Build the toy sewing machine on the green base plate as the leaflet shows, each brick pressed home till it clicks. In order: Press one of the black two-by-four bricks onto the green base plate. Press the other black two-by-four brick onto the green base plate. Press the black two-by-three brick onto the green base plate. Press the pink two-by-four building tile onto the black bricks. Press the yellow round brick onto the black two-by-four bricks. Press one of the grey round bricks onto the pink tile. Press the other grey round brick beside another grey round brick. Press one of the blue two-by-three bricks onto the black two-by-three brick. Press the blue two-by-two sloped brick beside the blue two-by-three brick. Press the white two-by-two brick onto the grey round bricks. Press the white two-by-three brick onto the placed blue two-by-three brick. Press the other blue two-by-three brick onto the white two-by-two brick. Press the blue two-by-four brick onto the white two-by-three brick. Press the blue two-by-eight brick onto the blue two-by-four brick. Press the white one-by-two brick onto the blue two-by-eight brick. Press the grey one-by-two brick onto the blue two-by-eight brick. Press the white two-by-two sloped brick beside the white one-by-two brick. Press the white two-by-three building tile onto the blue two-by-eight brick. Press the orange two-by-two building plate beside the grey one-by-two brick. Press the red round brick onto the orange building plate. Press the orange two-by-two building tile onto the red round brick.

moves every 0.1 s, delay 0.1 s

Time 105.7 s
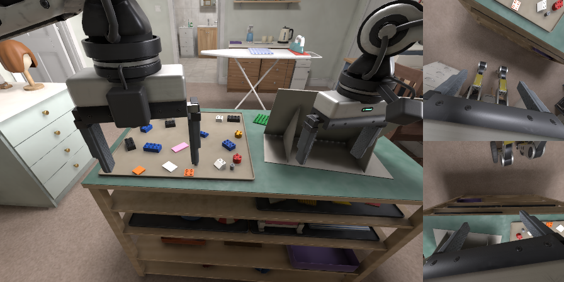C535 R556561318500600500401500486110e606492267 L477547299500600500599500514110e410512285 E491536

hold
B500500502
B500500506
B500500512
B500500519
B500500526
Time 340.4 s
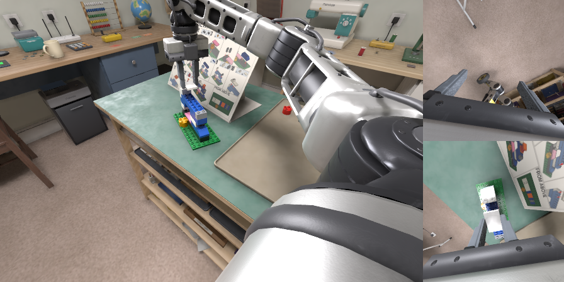C542 R481565385500600499591500542031e538530344 L370573187500600500495500600110e412531130 E453542

R501506501
hold
hold
hold
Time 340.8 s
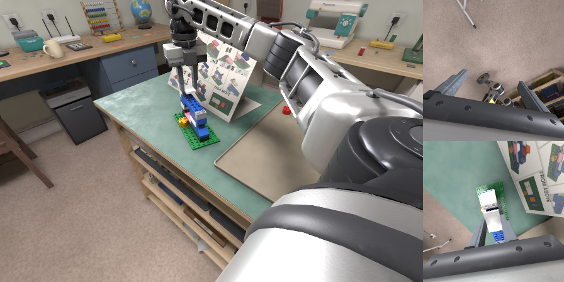C542 R481568386500600500591500542031e537531344 L370573187500600500495500600110e412531130 E453542

R500500500
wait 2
R500503500
R500505501
R500508501
R500510500
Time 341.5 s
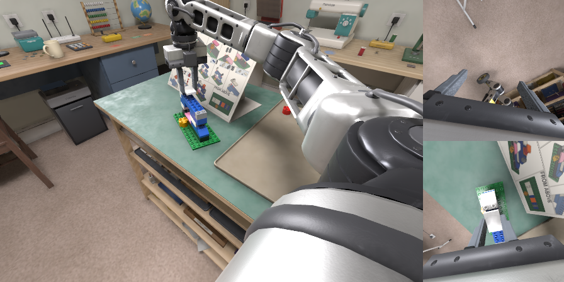C542 R481570386500600500591500542031e538531344 L370573187500600500495500600110e412531130 E453542

R500510500
R499507501
R500505501
R500505500
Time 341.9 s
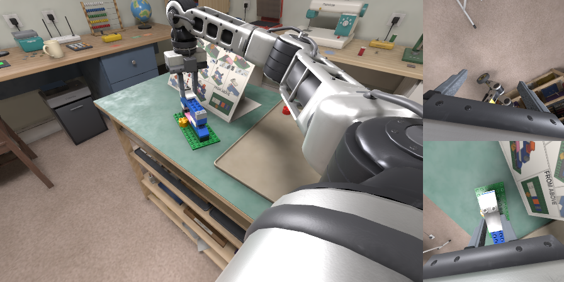C542 R481573386500600500591500542031e538533344 L370573187500600500495500600110e412531130 E453542

R500505500
R500505500
R500508500
R500510500
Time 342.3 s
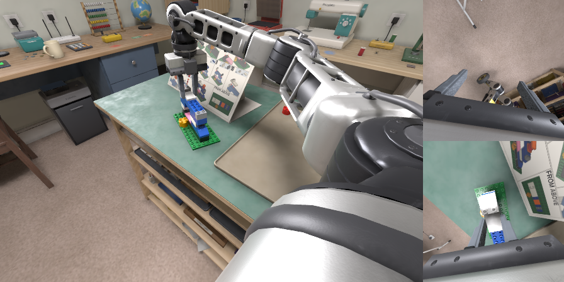C542 R481574387499600500591500542031e538533345 L370573187500600500495500600110e412532131 E453542

R500513500
R500515500
hold
hold
R500507500
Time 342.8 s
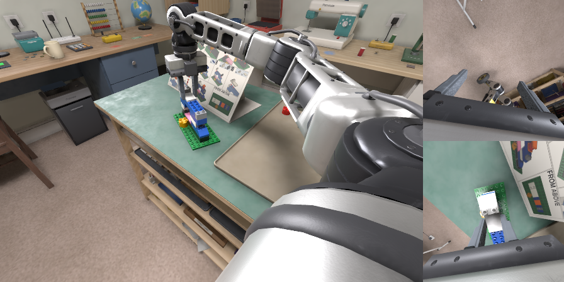C542 R481575387499600501591500542031e538534345 L369574187500600500495500600110e412532131 E453542

R500502500499500499514
R500501500499500499511
hold
hold
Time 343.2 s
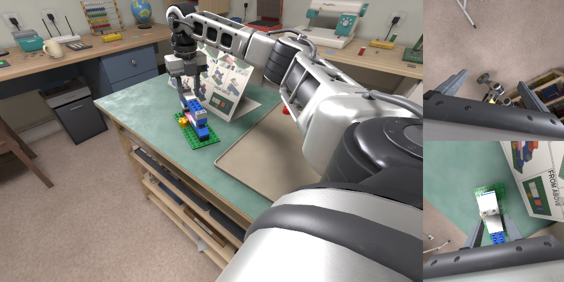C542 R481575386500600500591500542042e538534344 L370573187500600500495500600110e412531130 E453542

R500497500
R500486500
R502475497
R510469485500501500500
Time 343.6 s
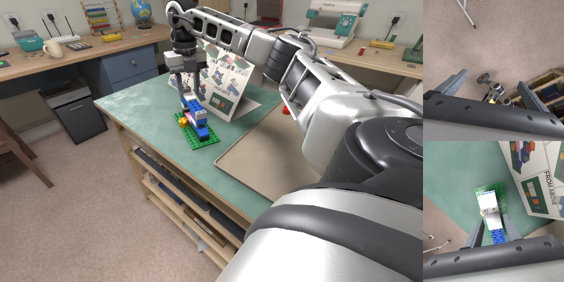C542 R481571386500600500591500542042e538533344 L370573187500600500495500600110e412531130 E453542

R520471472500504500500
R528480462500507500500
R531490457500509500500
R534498456499511500500
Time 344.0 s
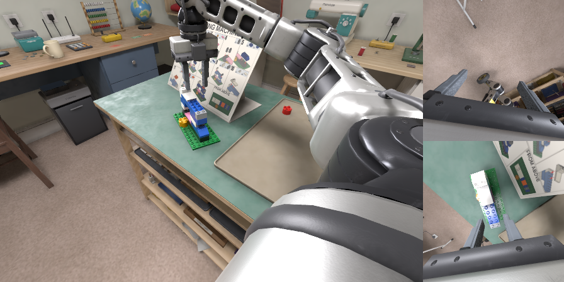C542 R490561374500600501594500535042e548530343 L370573187500600500495500600110e412531130 E453542

R536501458499511500510
R540503461499511499500
R543504465499511499500
R547506471499511500500
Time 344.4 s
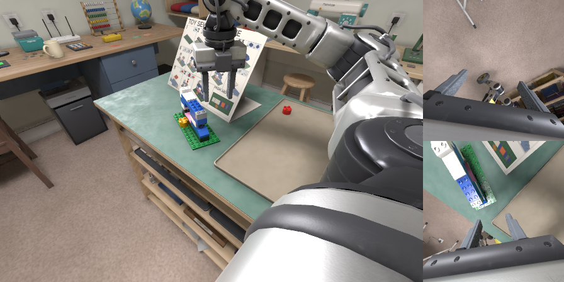C542 R505562357500600501598500520052e568531337 L370573187500600500495500600110e412531130 E453542

R550507477499511500500
R553508484498511500500
R553509491499510500500e541498458
R554510497499510500500
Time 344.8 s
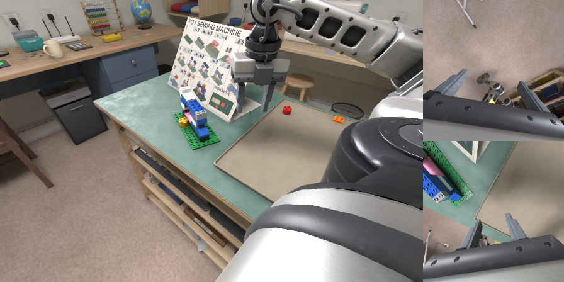C542 R527564348500600500600500504052e588529321 L370573187500600500495500600110e412531130 E453542

R554510503499511500500
R554511508500511499500
R552511512500510499500
R551511517500510500500e511502476
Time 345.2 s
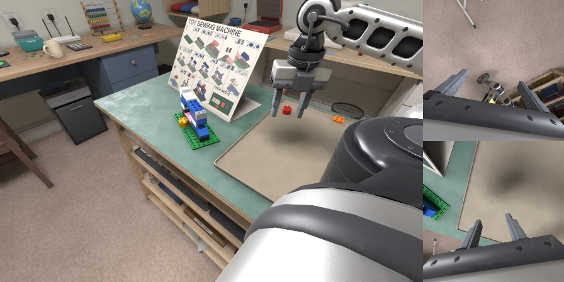C542 R549569350500600500599500489052e601528303 L370573187500600500495500600110e412531130 E453542

R550511520500511500500
R549511522500511499500
R548511524500511499500
R547512526501510500500e500500500
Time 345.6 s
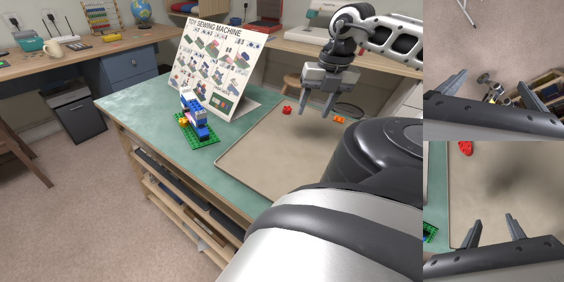C542 R571574358500600499596500473052e604528295 L370573187500600500495500600110e412531130 E453542

R546512527501510499500e498504506
R545512529500511499500
R544512531500511499500
R543512532501510500500
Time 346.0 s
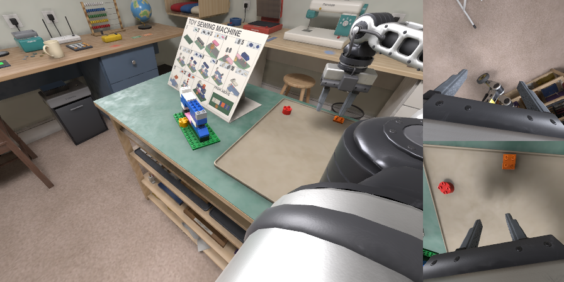C542 R591579369500600499591500458052e603528298 L370573187500600500495500600110e412531130 E453542

R541512532501510500500
R538514530501510499500
R534516528500509499500
R526518522500508499500
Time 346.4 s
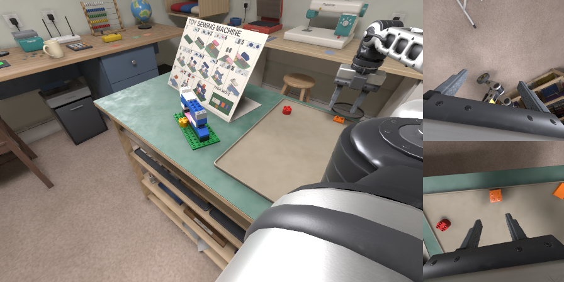C542 R609585382500600500584500445052e598529309 L370573187500600500495500600110e412531130 E453542

R516519515501506499500
R508515508501503499500
R502508504
hold
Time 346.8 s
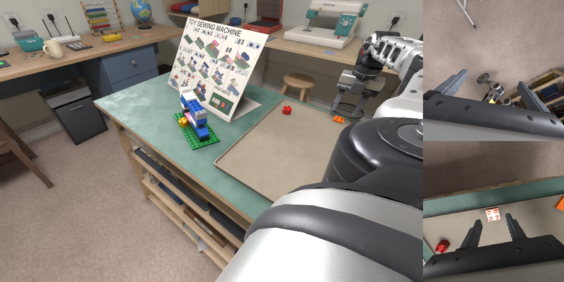C542 R615591387500600500579500439052e590531319 L370573187500600500495500600110e412531130 E453542

hold
hold
R499507500
R498514500
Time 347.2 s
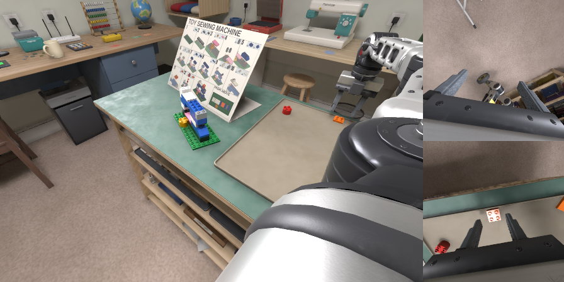C542 R615592387500600500580500439052e590531320 L370573187500600500495500600110e412531130 E453542

R499517500
R500516500
R500511500
R500505500
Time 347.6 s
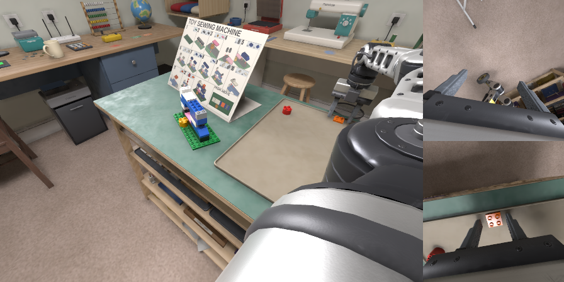C542 R615599387500600500580500439052e589532321 L370573187500600500495500600110e412531130 E453542

hold
hold
R500500500500501500460
R500500500500501500460
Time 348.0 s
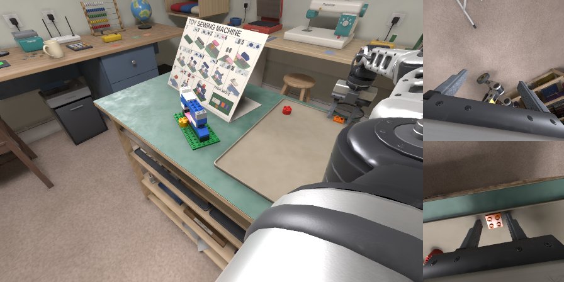C542 R615599387500600500579500439049e589532321 L370573187500600500495500600110e412531130 E453542

R500500500500500500466
hold
hold
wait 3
R498487499
